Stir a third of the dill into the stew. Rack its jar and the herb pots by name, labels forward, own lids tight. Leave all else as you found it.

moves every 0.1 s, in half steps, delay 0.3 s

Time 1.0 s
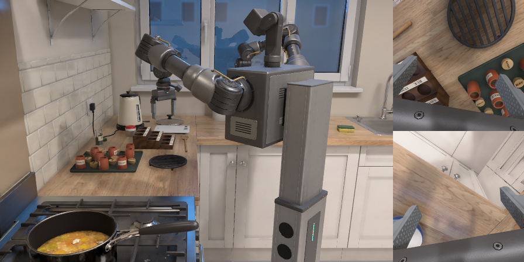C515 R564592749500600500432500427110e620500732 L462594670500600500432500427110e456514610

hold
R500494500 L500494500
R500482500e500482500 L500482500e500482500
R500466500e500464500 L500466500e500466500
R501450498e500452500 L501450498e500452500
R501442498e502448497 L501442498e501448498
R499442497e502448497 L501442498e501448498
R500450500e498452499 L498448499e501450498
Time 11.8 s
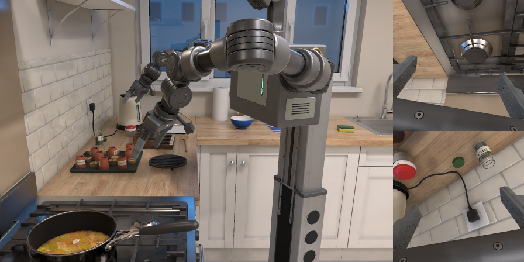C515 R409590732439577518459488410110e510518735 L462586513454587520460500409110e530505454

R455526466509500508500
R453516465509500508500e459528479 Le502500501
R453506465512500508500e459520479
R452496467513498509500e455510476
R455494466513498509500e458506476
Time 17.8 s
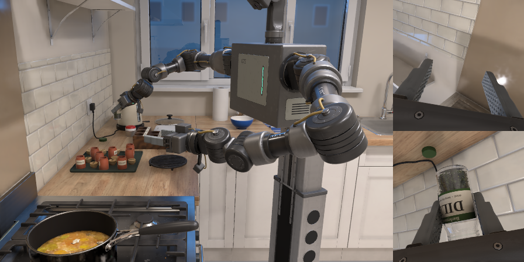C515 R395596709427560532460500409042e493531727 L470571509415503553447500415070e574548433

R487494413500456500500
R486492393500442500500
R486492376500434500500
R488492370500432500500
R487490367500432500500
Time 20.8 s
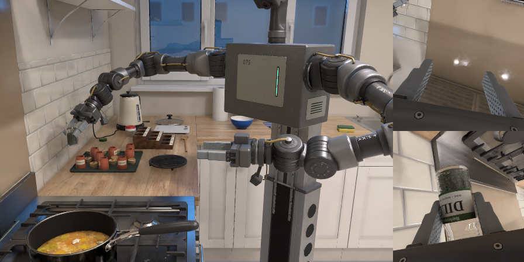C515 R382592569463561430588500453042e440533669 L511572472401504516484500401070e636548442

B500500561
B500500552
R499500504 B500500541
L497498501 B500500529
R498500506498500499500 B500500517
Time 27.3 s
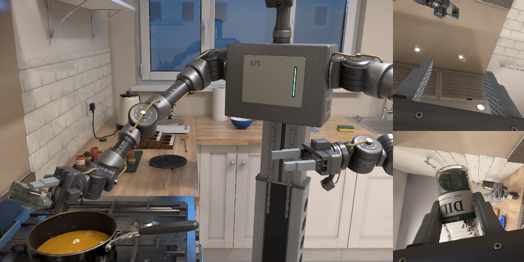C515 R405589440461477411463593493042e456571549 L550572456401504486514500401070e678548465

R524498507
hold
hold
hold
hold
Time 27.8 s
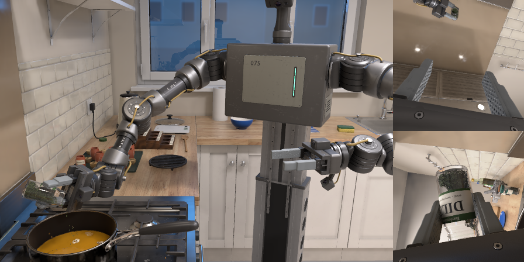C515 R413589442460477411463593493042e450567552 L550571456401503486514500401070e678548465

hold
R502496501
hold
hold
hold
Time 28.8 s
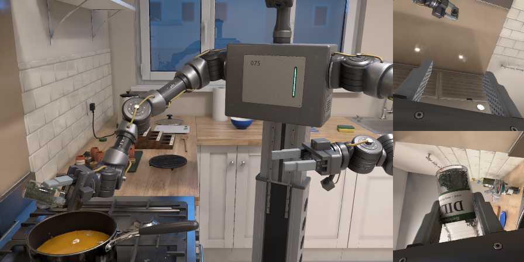C515 R414589441460477411463593493042e450567552 L550572456401503486514500401070e678548465

hold
hold
R476498496
R451500490
R440500488
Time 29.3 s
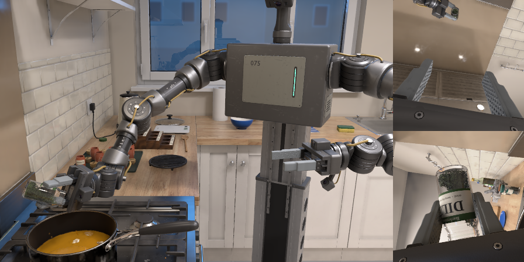C515 R414589441460477411463593493042e450567552 L550572456401503486514500401070e678548465

R478500497
R524500507
R553498515500500500500e455462522
R547498513
hold
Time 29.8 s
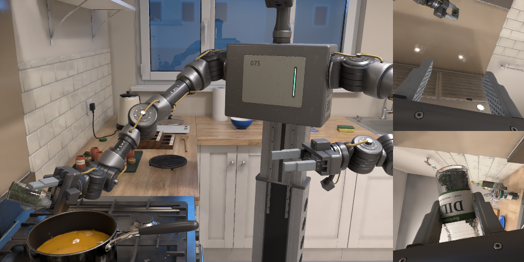C515 R406589440460477411463593493042e456571549 L550572456401503486514500401070e678548465

hold
hold
hold
hold
hold
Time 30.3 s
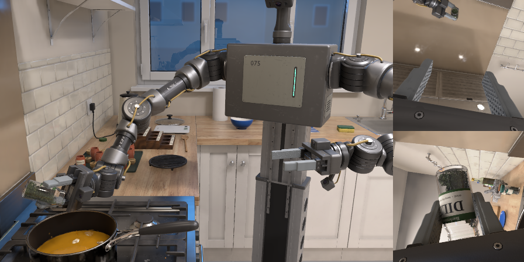C515 R413589442461477411463593493042e450566552 L550572456401503486514500401070e678548465

hold
hold
hold
R476498496
R451498490
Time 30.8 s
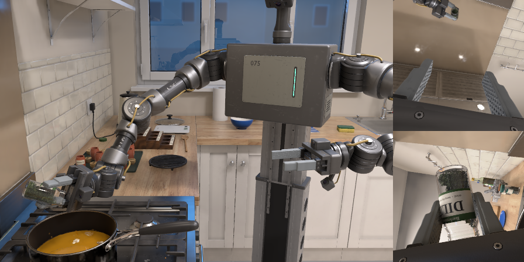C515 R413589442461477411463593493042e450566552 L550571456401503486514500401070e678548465

R442498489
R482500497
R529500508
R556498514
R542498512
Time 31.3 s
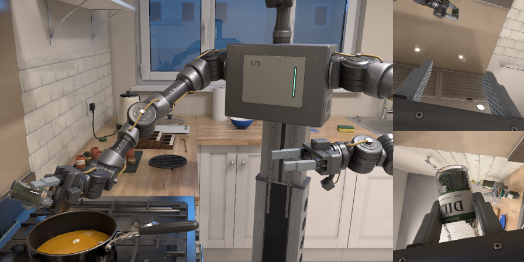C515 R405589440461477411463593493042e455570549 L550572456401503486514500401070e678548465

hold
hold
hold
R500500500
hold
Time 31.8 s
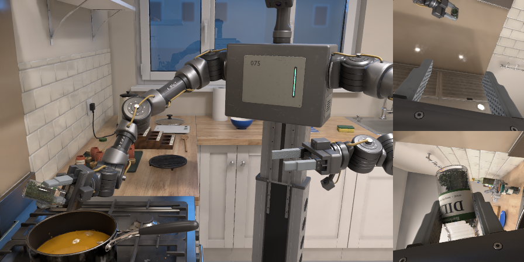C515 R414589442461477411463593493042e450566552 L550571456401503486514500401070e678548465

hold
hold
hold
hold
hold
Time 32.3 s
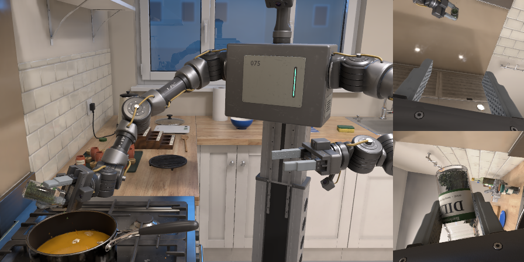C515 R413589442461477411463593493042e450566552 L550571456401503486514500401070e678548465

hold
hold
hold
hold
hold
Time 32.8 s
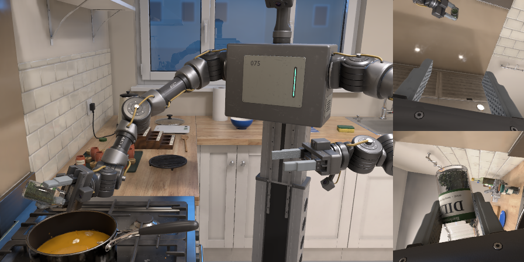C515 R413589442461477411463593493042e450566552 L550572456401503486514500401070e678548465

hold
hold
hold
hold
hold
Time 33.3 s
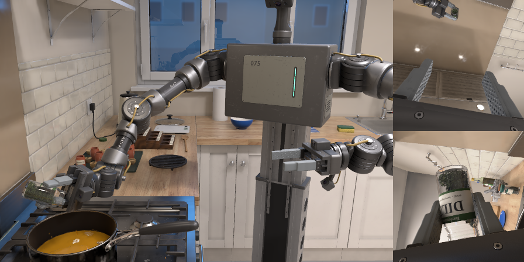C515 R413589442461477411463593493042e450566552 L550572456401503486514500401070e678548465

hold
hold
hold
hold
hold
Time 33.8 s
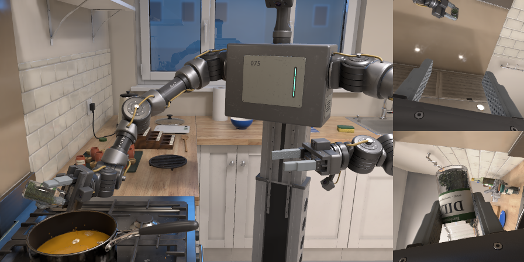C515 R413589442461477411463593493042e450566552 L550572456401503486514500401070e678548465

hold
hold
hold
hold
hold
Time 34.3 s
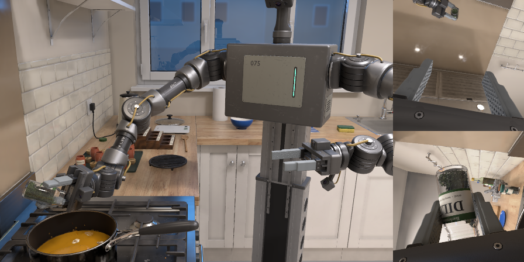C515 R413589442461477411463593493042e450566552 L550572456401503486514500401070e678548465

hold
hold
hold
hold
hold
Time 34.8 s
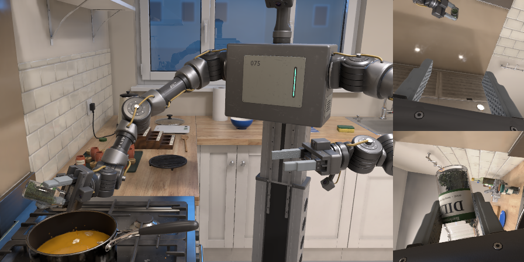C515 R413589442461477411463593493042e450566552 L550572456401503486514500401070e678548465

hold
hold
R511498512
R522498525
R526498533
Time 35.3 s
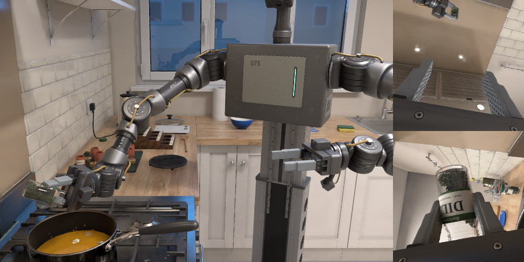C515 R413589442461477411463593493042e450566552 L550572456401503486514500401070e678548465

R518498530
R475498512
R443500495
R478500497
R543502508
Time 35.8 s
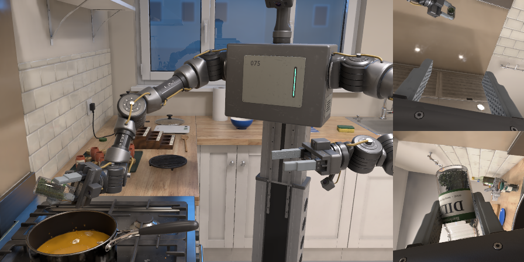C515 R418589447461478411464593493042e445564556 L550571456401503486514500401070e678548465

R558500511
hold
hold
hold
hold
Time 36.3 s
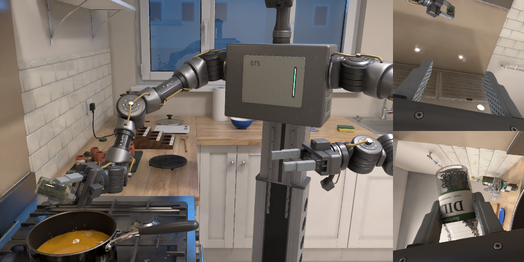C515 R419589448460478411464593493042e445564557 L550572456401503486514500401070e678548465

hold
hold
hold
R502498501
hold
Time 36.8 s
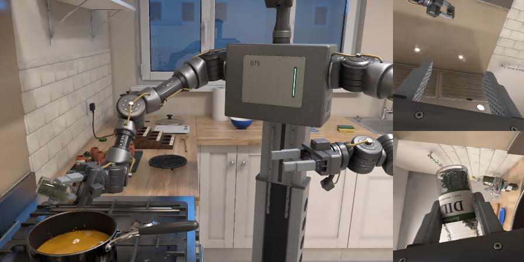C515 R418589448461478411463593493042e445564557 L549572456401503486514500401070e678548465

R478498497
R440498488
R452498491
R515502503
R557502513
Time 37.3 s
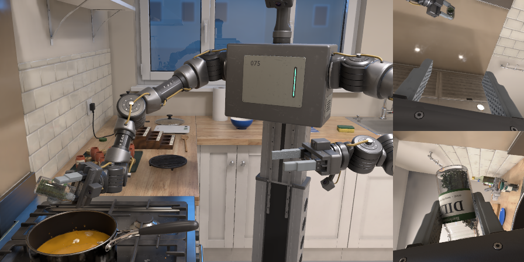C515 R414588447461477411463593492042e446565557 L550571456401503486514500401070e678548465

R545498509
R515496506
hold
hold
hold
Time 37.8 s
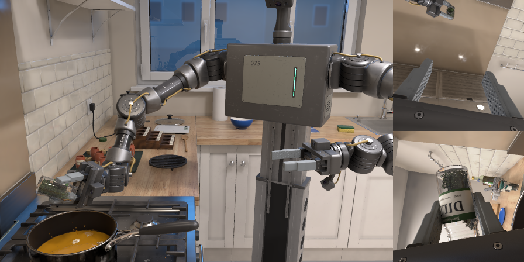C515 R419588448461478411463593493042e445565558 L550571456401503486514500401070e678548465

hold
hold
hold
hold
hold
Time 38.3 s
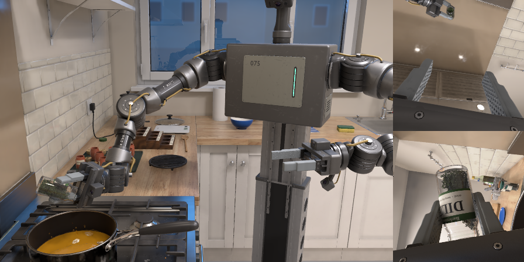C515 R419589448461477411463593493042e445565558 L550572456401503486514500401070e678548465

hold
R454498490
R422498483
R469500493
R549504510
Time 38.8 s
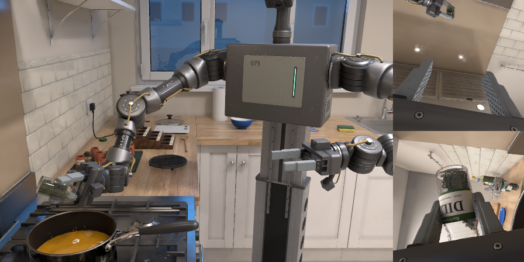C515 R418589448461477411463593493042e445565558 L550572456401503486514500401070e678548465

R567500515500502500500
hold
hold
hold
hold
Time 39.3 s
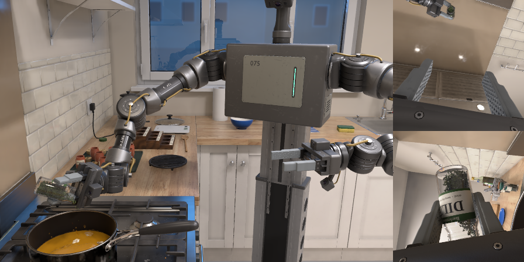C515 R418589448460477411463593493042e445565558 L550571456401503486514500401070e678548465

hold
hold
hold
hold
hold
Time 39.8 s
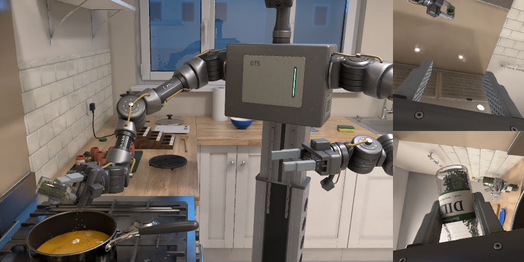C515 R418589448460477411463593493042e445566558 L549572456401504486514500401070e678548465

R454500490
R423498485
R469498496
R548500511e487482508
R566500514
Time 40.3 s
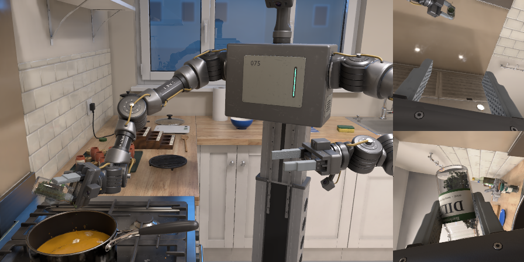C515 R414589446460477411463593493042e446566557 L550571456401503486514500401070e678548465

R535496509
hold
hold
hold
hold
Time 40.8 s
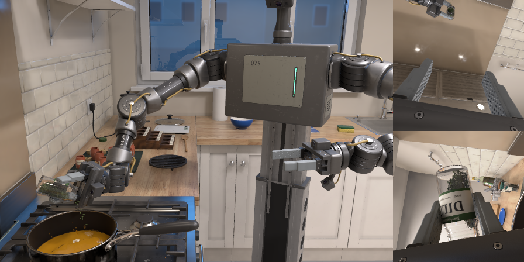C515 R419588448460477411463593493042e445565557 L550571456401503486514500401070e678548465

hold
hold
hold
R500500500
hold
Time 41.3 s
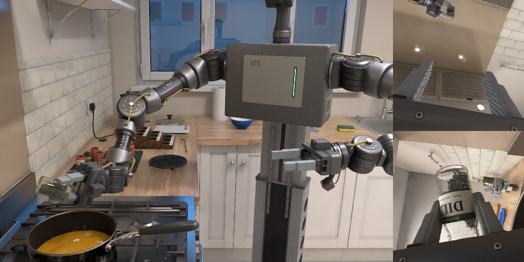C515 R419589448460477411463593493042e445565557 L550571456401503486514500401070e678548465

hold
hold
hold
hold
hold
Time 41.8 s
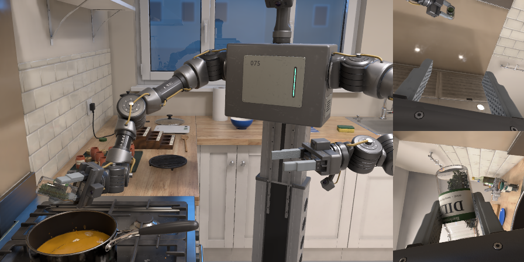C515 R419589448460477411463593493042e445565557 L550572456401503486514500401070e678548465

hold
hold
hold
hold
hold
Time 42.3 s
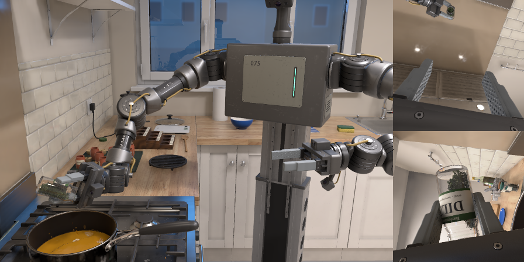C515 R419589448460477411463593493042e445565557 L550572456401503486514500401070e678548465

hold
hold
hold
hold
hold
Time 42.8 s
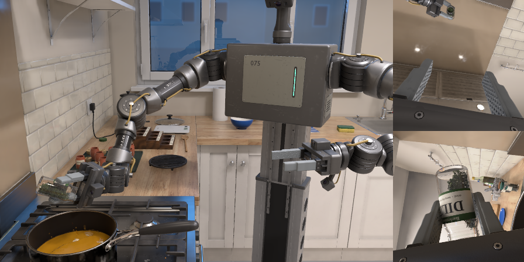C515 R419589448460477411463593493042e445565557 L550572456401503486514500401070e678548465

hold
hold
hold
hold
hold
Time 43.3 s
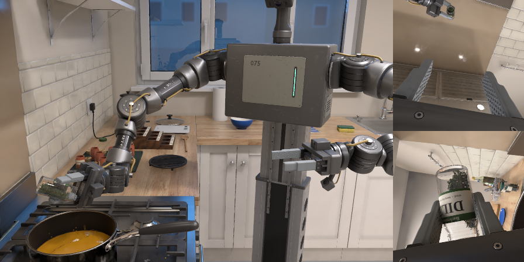C515 R419589448460477411463593493042e445565557 L550572456401503486514500401070e678548465

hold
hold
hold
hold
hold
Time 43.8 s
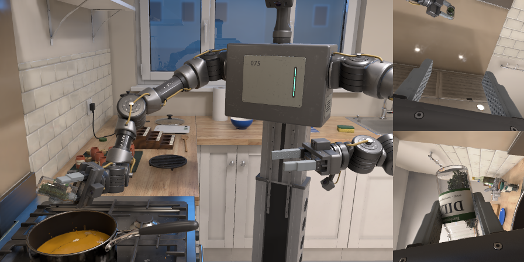C515 R419589448460477411463593493042e445565557 L550572456401503486514500401070e678548465

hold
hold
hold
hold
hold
